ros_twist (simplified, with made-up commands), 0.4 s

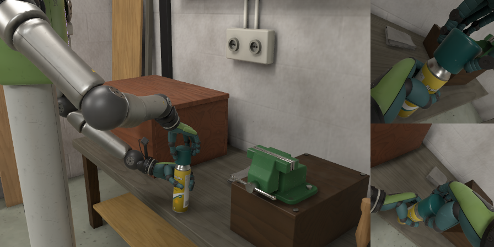R 465 -21 215, 0 0 -100, 74 67 0, 49, tips 15 22 124, 21 87 127, 3 86 126, -12 83 122, -28 85 109. L 479 -40 110, 43 -84 -33, -89 -46 1, 23, tips 16 -26 122, 20 -64 124, 5 -62 124, -12 -71 121, -28 -77 109. Camera 380 -1148 693, 8 95 -31, 100 -9 -1

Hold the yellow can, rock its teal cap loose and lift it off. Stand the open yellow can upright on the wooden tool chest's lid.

right_twist: {linear: {x: 0.013, y: -0.020, z: 0.077}, angular: {x: 0.00, y: 0.00, z: 0.00}}
right_gripper: {position: 0.034}
right_thumb: {thumb_x: 0.000, thumb_y: 0.000, thumb_z: 0.000}
right_index: {index_x: 0.000, index_y: 0.000, index_z: 0.000}
right_middle: {middle_x: 0.000, middle_y: 0.000, middle_z: 0.000}
right_ring: {ring_x: 0.000, ring_y: 0.000, ring_z: 0.000}
right_little: {little_x: 0.000, little_y: 0.000, little_z: 0.000}
left_twist: {linear: {x: -0.010, y: 0.017, z: 0.014}, angular: {x: 0.00, y: 0.00, z: 0.00}}
left_gripper: {position: 0.008}
left_thumb: {thumb_x: 0.000, thumb_y: 0.000, thumb_z: 0.000}
left_index: {index_x: 0.000, index_y: 0.000, index_z: 0.000}
left_middle: {middle_x: 0.000, middle_y: 0.000, middle_z: 0.000}
left_ring: {ring_x: 0.000, ring_y: 0.000, ring_z: 0.000}
left_little: {little_x: 0.000, little_y: 0.000, little_z: 0.000}
